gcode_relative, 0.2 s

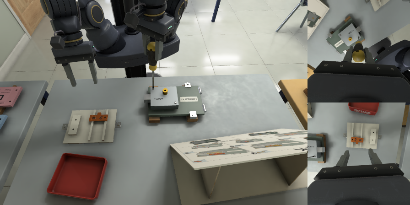R 430 -246 162, 38 -4 -93, -12 -99 0, 60. L 447 -12 233, 2 -2 -100, -81 -58 0, 33. Base. Camera 870 -126 582, -56 15 -82, 28 96 -2

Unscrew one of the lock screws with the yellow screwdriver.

T2 G91 G1 X-0.1 Y-0.2 Z6.0 A0.0 B0.0 C-0.7 S23.6
